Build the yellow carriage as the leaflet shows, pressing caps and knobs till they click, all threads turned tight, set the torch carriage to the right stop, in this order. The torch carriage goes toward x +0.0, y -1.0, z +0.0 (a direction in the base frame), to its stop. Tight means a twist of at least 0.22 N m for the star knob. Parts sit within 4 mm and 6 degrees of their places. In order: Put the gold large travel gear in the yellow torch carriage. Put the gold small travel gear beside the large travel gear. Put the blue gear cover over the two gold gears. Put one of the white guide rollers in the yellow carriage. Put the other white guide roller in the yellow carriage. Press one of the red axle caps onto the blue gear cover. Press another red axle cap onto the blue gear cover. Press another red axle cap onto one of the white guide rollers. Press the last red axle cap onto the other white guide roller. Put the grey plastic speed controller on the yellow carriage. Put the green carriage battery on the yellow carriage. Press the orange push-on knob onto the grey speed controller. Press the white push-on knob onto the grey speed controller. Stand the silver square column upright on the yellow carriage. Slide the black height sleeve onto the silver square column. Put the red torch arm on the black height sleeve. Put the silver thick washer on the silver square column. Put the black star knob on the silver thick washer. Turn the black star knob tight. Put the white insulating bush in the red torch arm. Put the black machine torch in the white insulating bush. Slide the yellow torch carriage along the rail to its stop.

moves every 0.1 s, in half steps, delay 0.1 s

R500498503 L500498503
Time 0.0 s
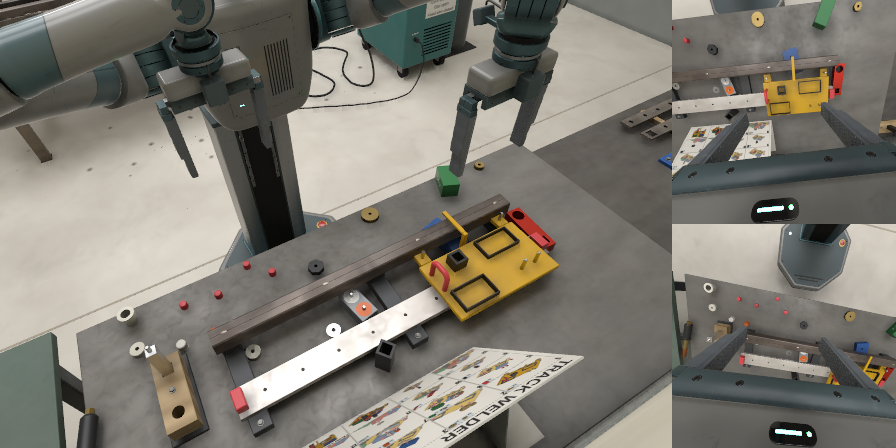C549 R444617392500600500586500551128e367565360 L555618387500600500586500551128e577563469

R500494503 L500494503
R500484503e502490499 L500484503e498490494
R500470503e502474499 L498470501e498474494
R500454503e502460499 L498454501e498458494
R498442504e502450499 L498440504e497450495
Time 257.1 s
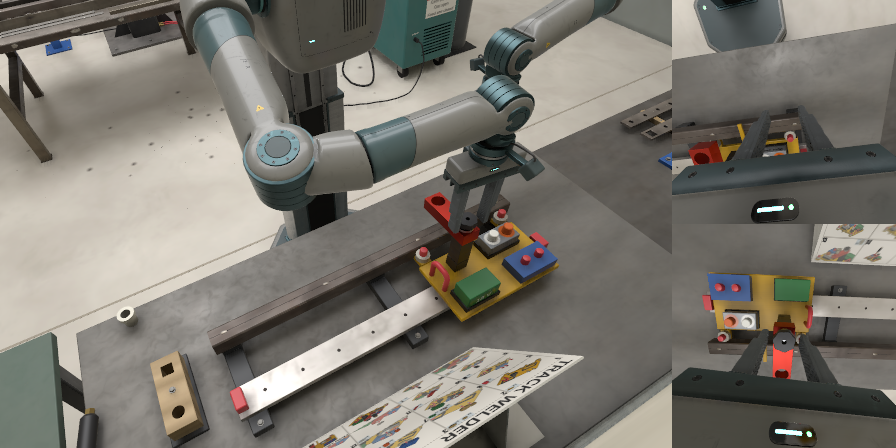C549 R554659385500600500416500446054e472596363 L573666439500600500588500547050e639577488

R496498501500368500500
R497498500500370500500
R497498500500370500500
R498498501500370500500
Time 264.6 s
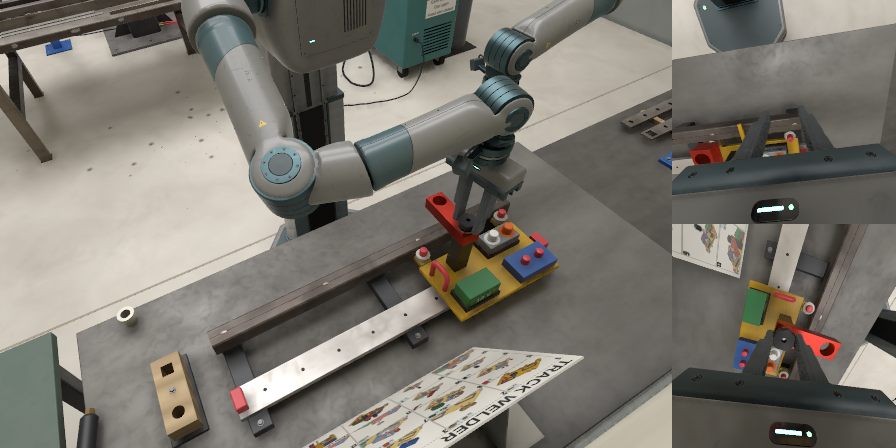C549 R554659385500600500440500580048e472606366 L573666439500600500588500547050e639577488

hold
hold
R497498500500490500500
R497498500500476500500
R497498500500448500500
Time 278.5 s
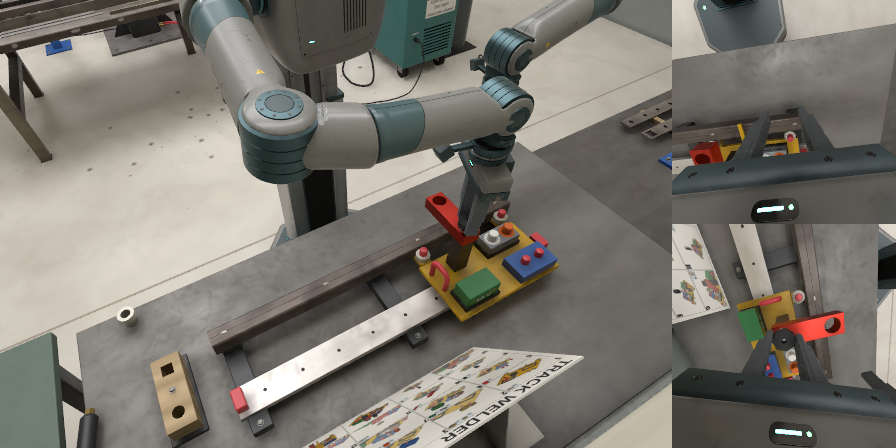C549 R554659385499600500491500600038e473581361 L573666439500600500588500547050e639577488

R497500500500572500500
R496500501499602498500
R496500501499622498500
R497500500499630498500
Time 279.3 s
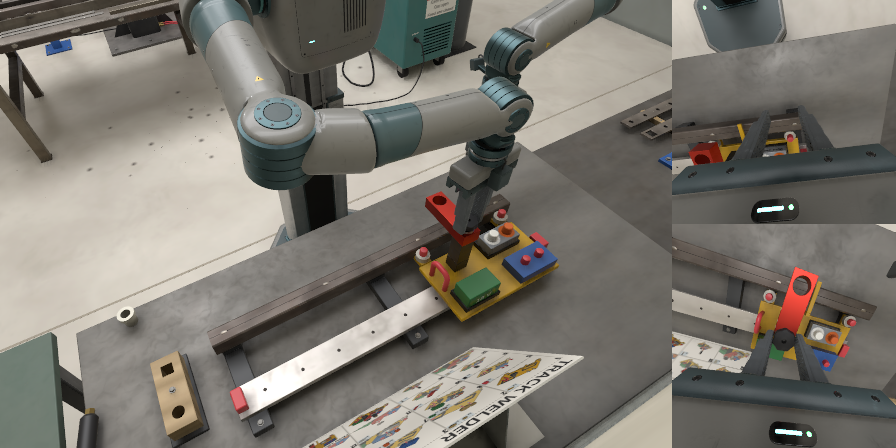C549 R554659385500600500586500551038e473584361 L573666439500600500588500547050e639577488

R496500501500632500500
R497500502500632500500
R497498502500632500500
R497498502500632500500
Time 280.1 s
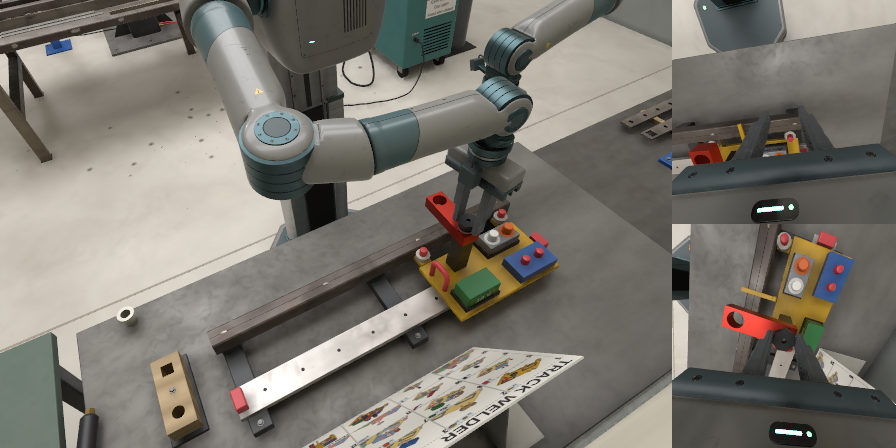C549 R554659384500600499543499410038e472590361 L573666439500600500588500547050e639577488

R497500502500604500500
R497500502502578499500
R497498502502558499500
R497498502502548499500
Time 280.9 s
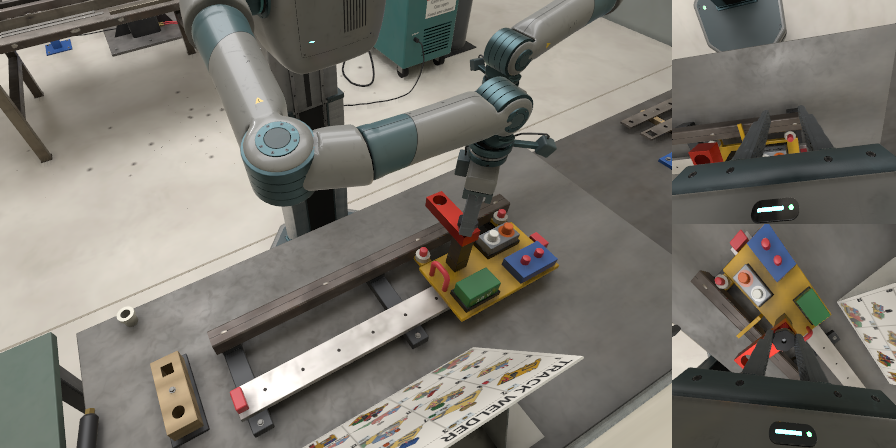C549 R554659384500600500459500409038e472594362 L573666439500600500588500547050e639577488

R497498502500546500500
R497498502500546500500
R497498502500546500500
R498498501500548500500
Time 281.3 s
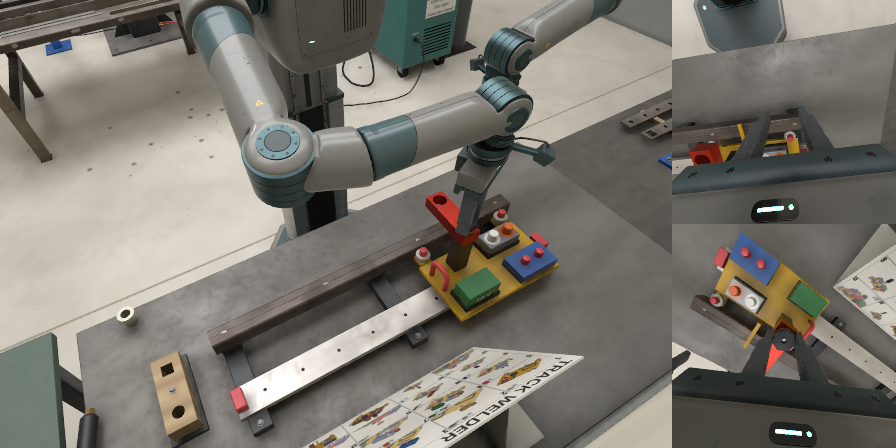C549 R554659384500600499437499423038e472595363 L573666439500600500588500547050e639577488

R498498501500548500500
R498498501500548500500
R498498501500548500500
R497500502500548500500
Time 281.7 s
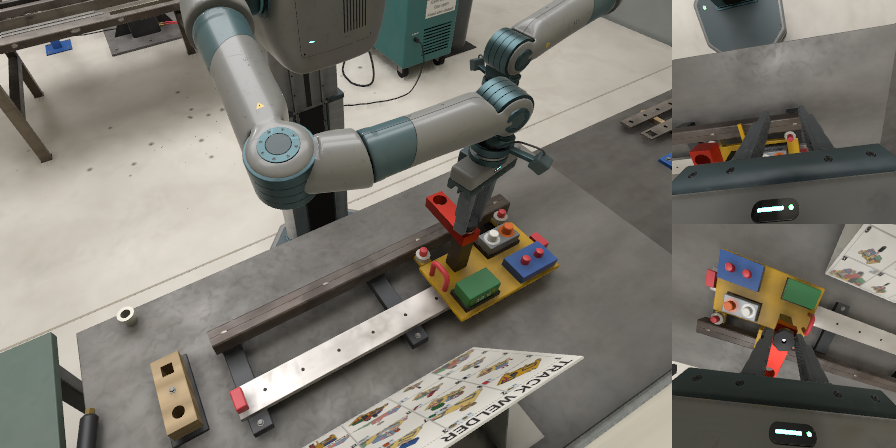C549 R554659384499600500418499443039e472596363 L573666439500600500588500547050e639577488

R497500502499548498500
R497500502499544498500
R498500501500532500500
hold
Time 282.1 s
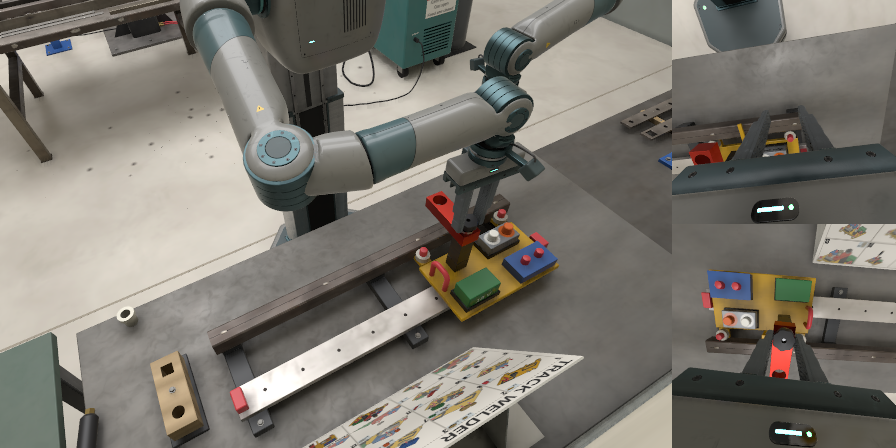C549 R554659385500600499406499465038e472598363 L573666439500600500588500547050e639577488

hold
hold
hold
R498500501499504498517
hold
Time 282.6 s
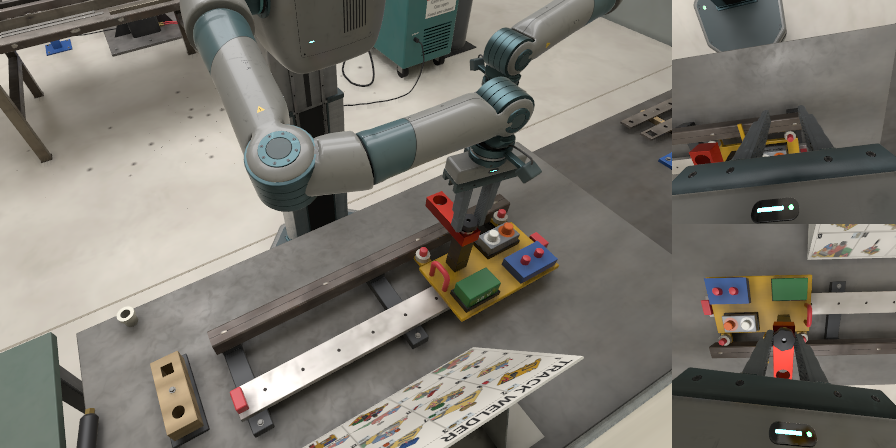C549 R554659385499600500405499469037e472598363 L573666439500600500588500547050e639577488

hold
hold
R496488501 L503496505
R496472501 L515492511
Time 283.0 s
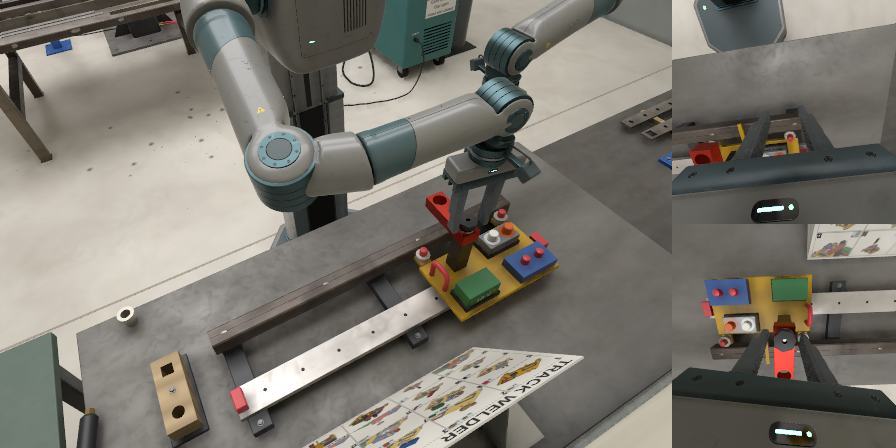C549 R554660385500600499404500470054e472598363 L573666439500600500588500547050e639577488

R487450499 L534488523
R472428498e483456483 L552482534
R442434495 L567480543499500498500
R408462492 L573484546
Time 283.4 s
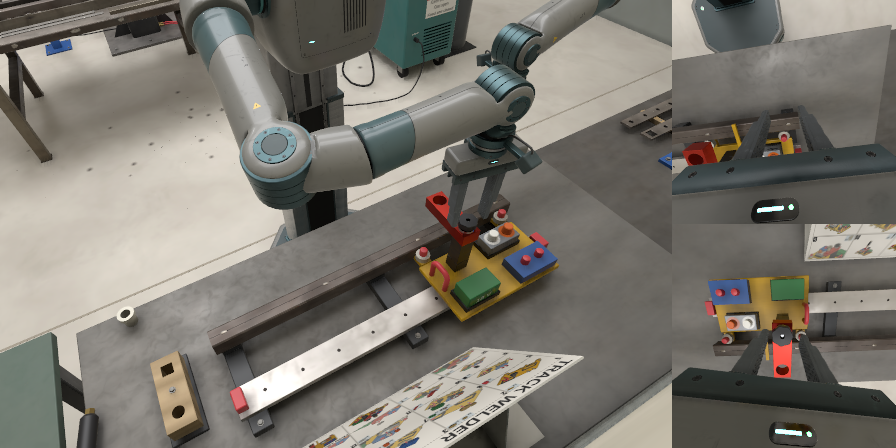C549 R552651384500600499404500470054e469592361 L580664443500600500588500547050e642575500

R380498487503500500505 L562496539
R366520485 L541514527e508500556
R364528485 L522520514e502506523
R365530486 Le501500504
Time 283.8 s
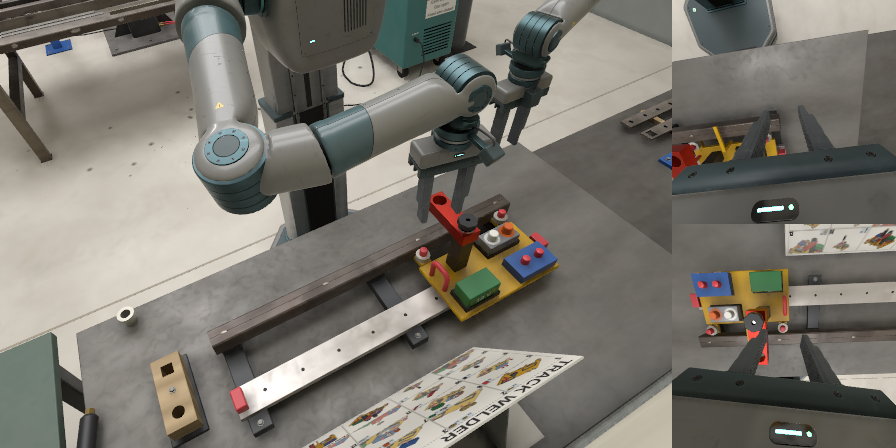C549 R533650382501600500404500471059e449594356 L590664449500600500588500547050e643574512

R366532488 L501508502
R366530488 L498500501
R365530486
R365530486
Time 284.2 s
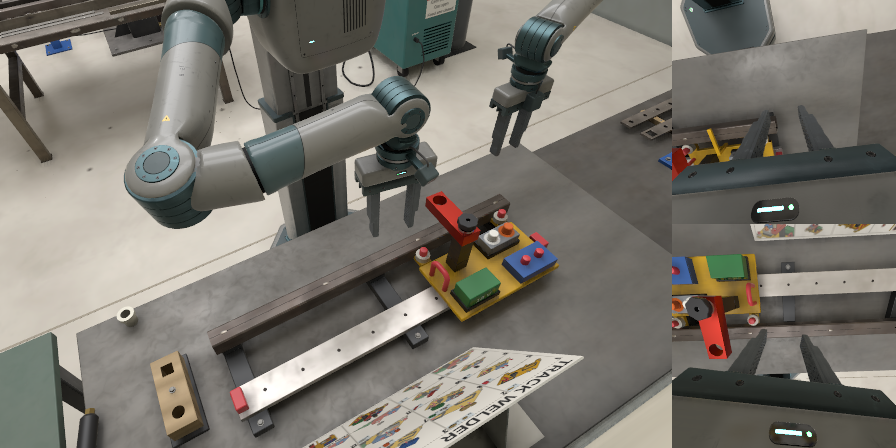C549 R513655380501600500404501471059e432596355 L591666450500600500588500547050e643574512

R366530485
R367530487
R367530487
R367530487e362482545
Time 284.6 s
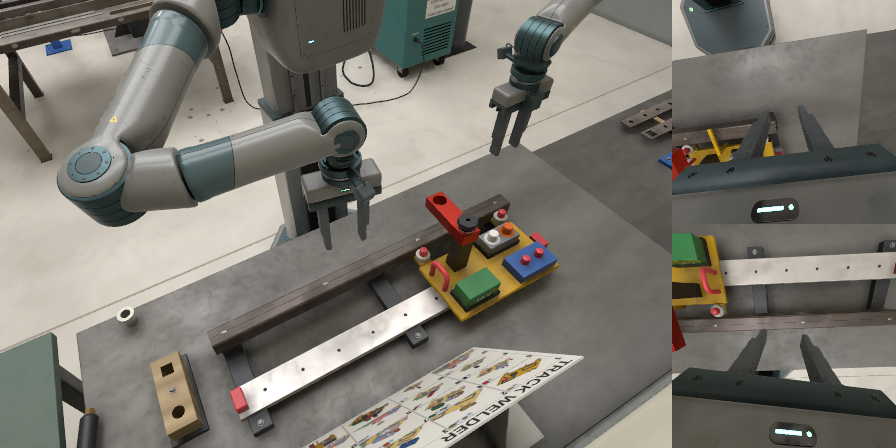C549 R490660377500600500404500470059e407597359 L591666450500600500588500547050e643574512

R366530488
R367528487
R367528487
R367528487
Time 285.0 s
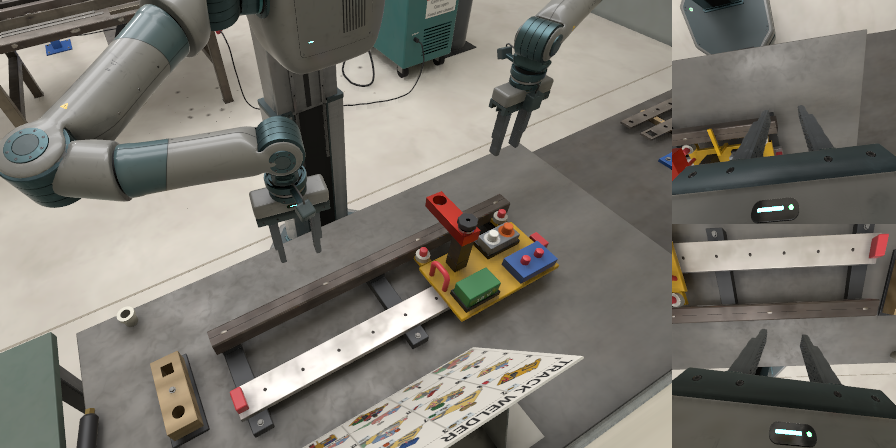C549 R468666374500600500404500471059e383594368 L590666450500600500588500547050e643575512

R367530487
R367530487498498501500
R367530487
R367528487
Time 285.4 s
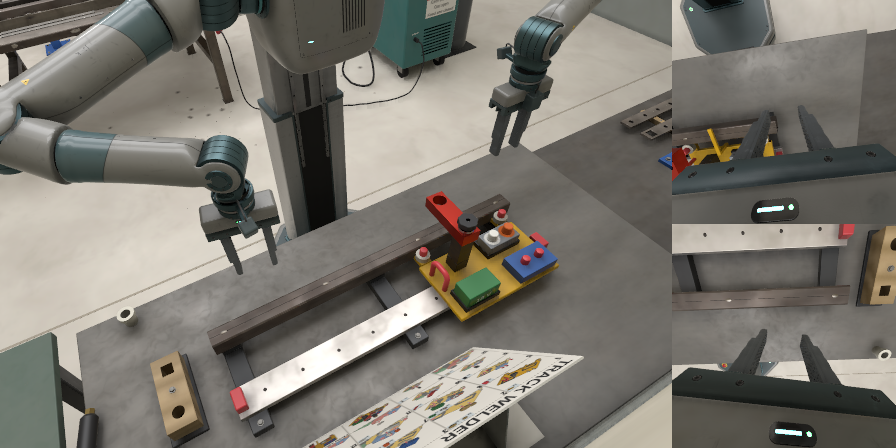C549 R445671371500600500405500470059e362588381 L590666450500600500588500547050e643575512

R367528487
R369528488
R367528487
R367528487
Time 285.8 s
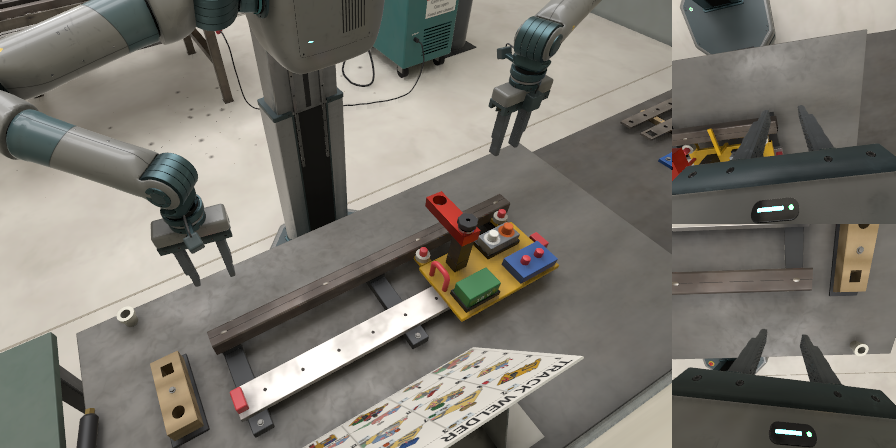C549 R420677368500600500405500470059e345576398 L590666450500600500588500547050e643575511

R367528487
R367528487
R367528487e473464549
R367530487e477472546
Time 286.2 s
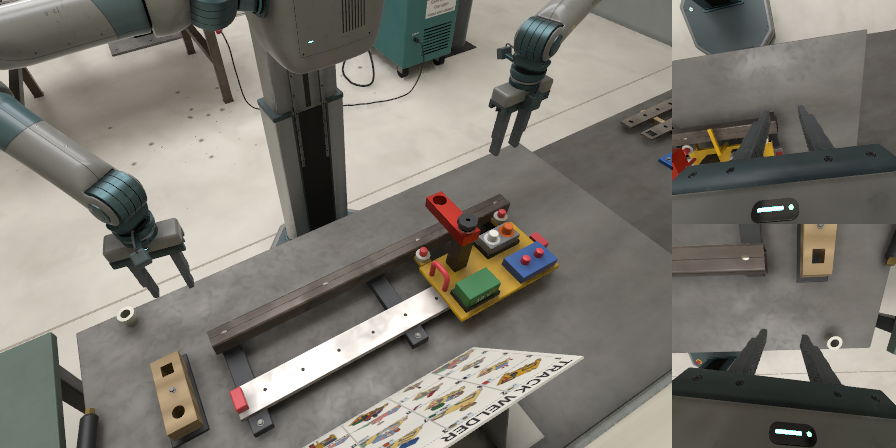C549 R400682366500600500405500470059e340569406 L590666449500600500588500547050e643575511

R375530486e484478533
R381532489e491484521
R405534491e497492507
R438540495e500506497
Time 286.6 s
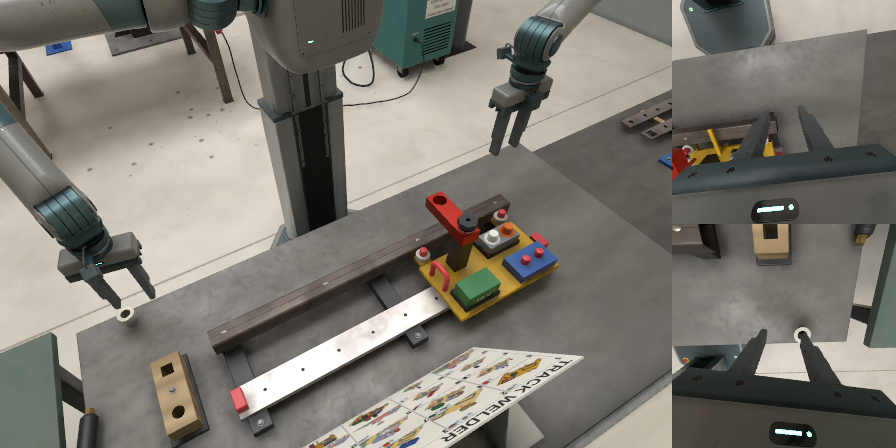C549 R376688363500600500405500470059e337564413 L590666449500600500588500547050e643574511

R469534498
R488522501
hold
hold
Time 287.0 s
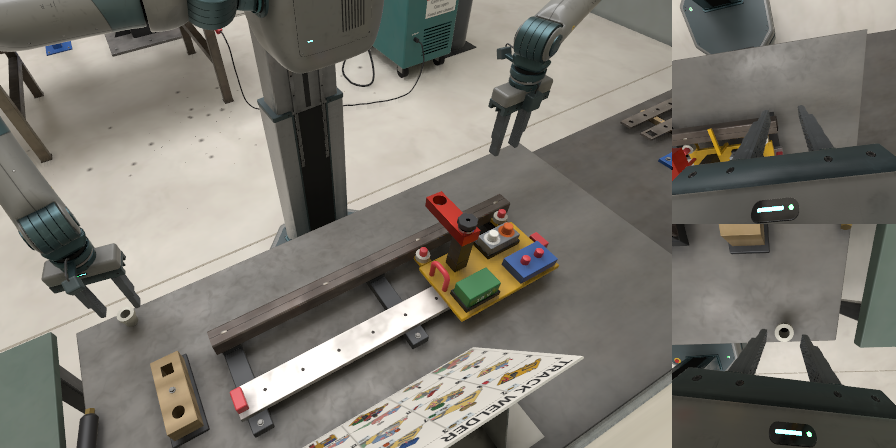C549 R370694362500600500405500470059e337566412 L590666449500600500588500547050e643574511

hold
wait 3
R504496502 L502500503
hold
hold
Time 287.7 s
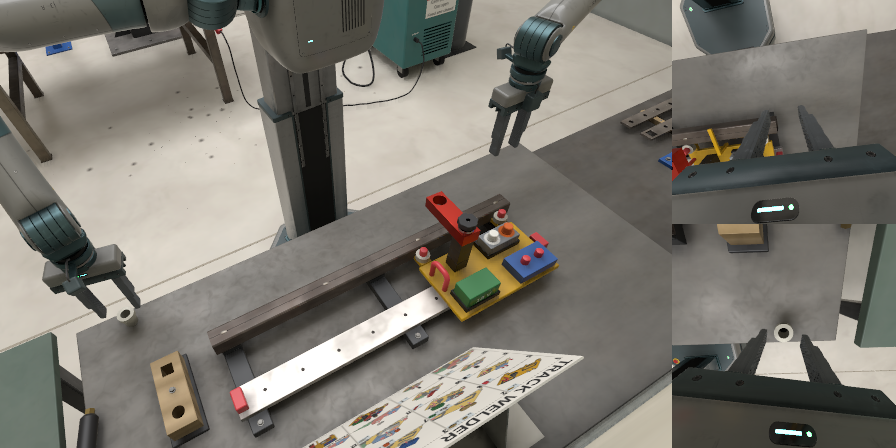C549 R370694362500600500405500470059e337566412 L590666449500600500588500547050e643574511

R502498503
hold
hold
R500510500
R500522500502500499500
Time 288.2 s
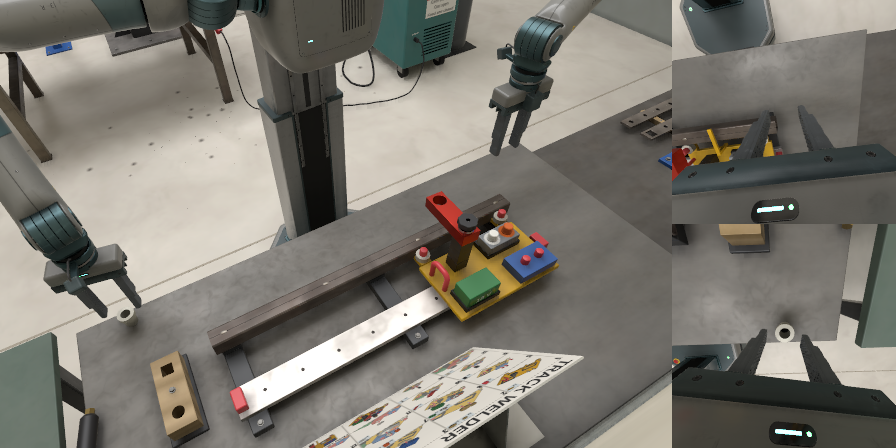C549 R370694362500600500405500470059e337566412 L591666450500600500588500547050e643574512

R500530500
R501528502
R500520503
R500512503
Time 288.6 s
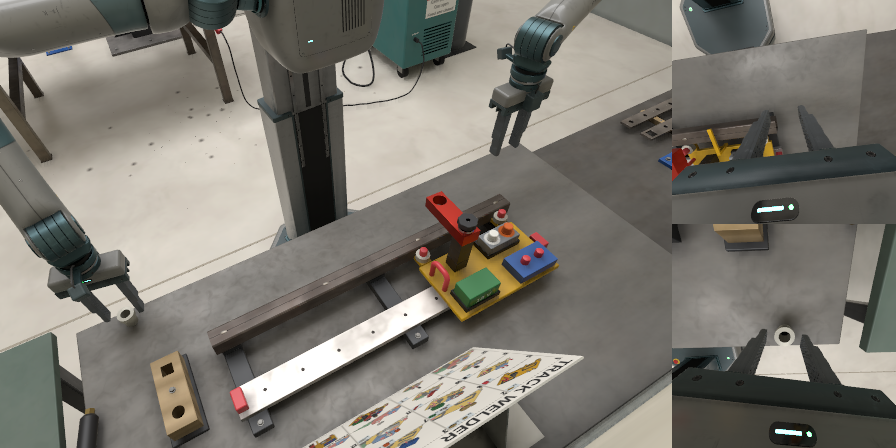C549 R370699362500600501405500470059e338569409 L591666449500600500588500547050e643574512

hold
hold
hold
R501498502500500500460
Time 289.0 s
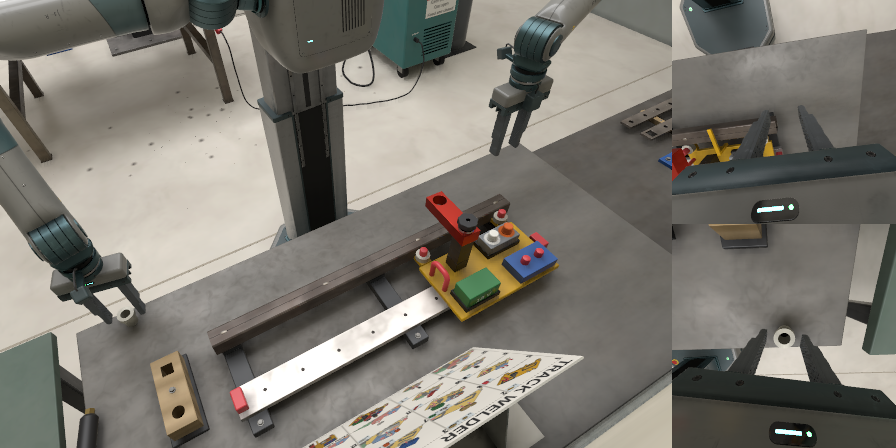C549 R370700362500600501405500470059e339569409 L591666450500600500588500547050e643574512

R501500502500500500460
R501498502500500500460
R501498502500498500490
R500498503500500500490
R500498503498500501490
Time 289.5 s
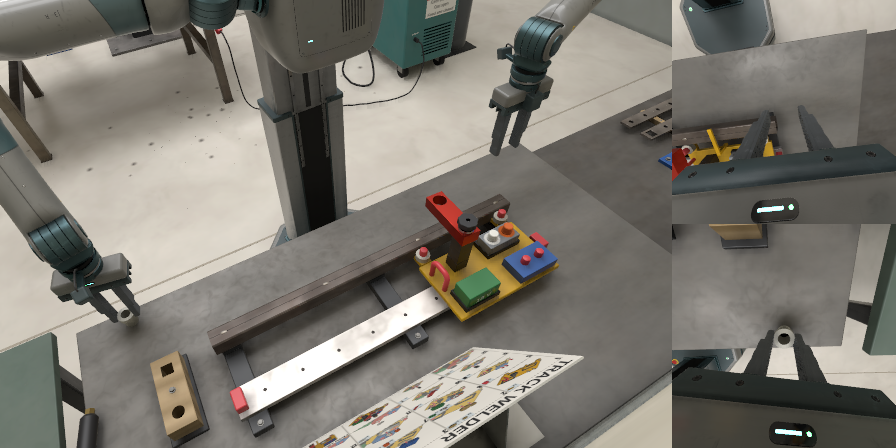C549 R370700362500600501405500469035e339569409 L591666450500600500588500547050e643574512

hold
hold
hold
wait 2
R501482502
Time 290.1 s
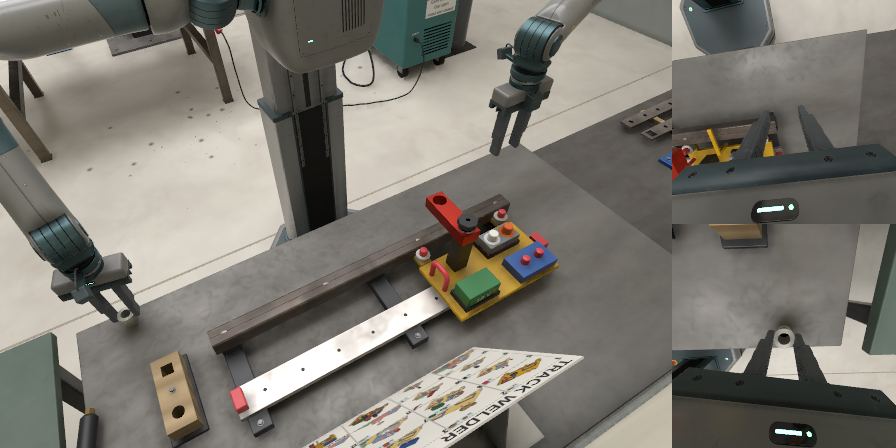C549 R370700362500600500405500469035e339569409 L591666450500600500588500547050e643574512

R505466504
R525448507
R549442514
R582446522
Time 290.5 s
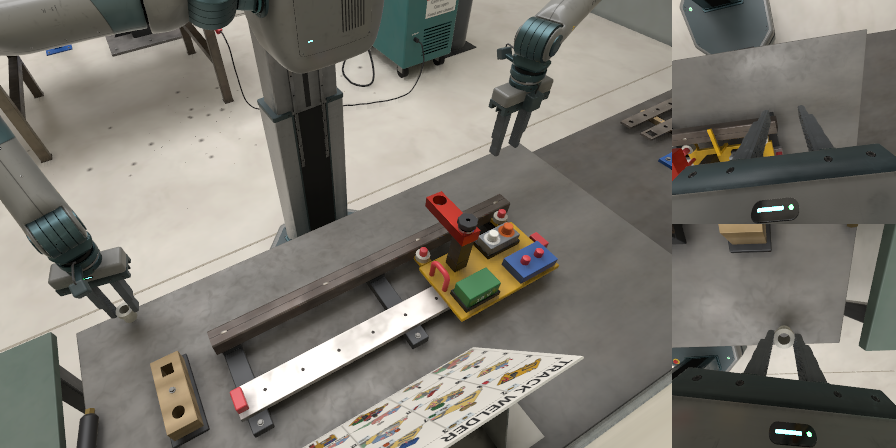C549 R374693363500600500405500469035e337566411 L590666450500600500588500547050e643574511

R609454528502502499500
R624462532
R629464533
R630466535499502498500
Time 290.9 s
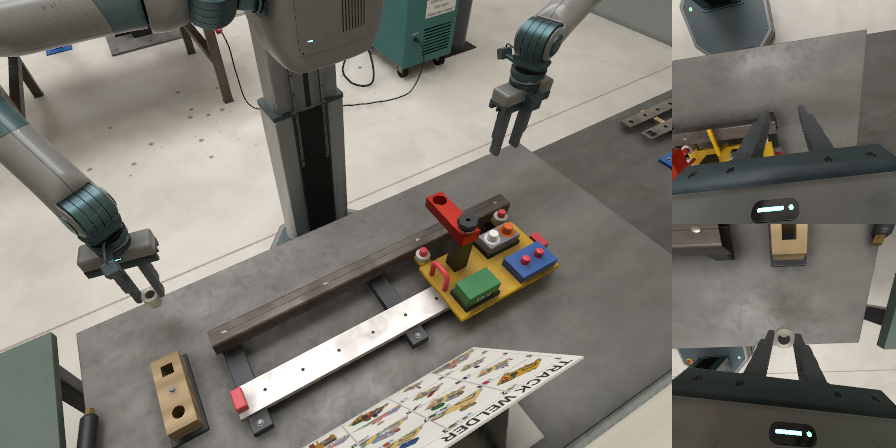C549 R390687367500600500405500470035e338567410 L591666450500600500588500547050e643574511

R630464535499502498500 L500498503
R630464535
R630464535500502500500
R632466533500502500500
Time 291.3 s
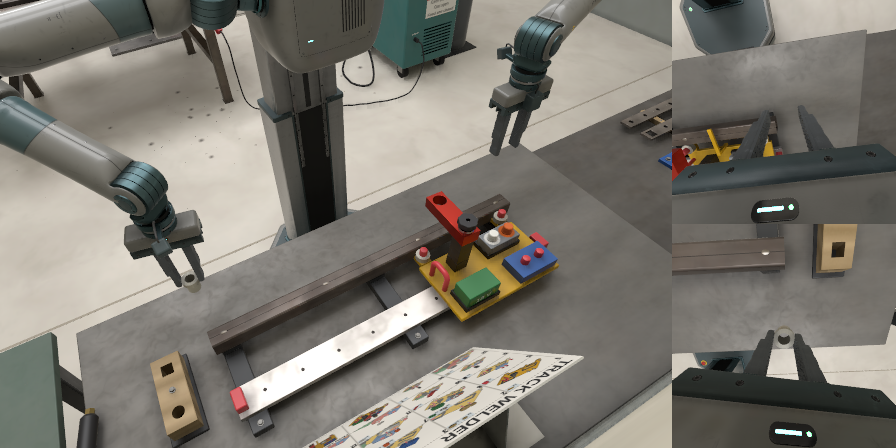C549 R413681373500600500404500471035e342573403 L591666450500600500588500547050e643574511

R632466533500504500500
R630466535e577560415
R630464535e589558412
R630464535e604556408
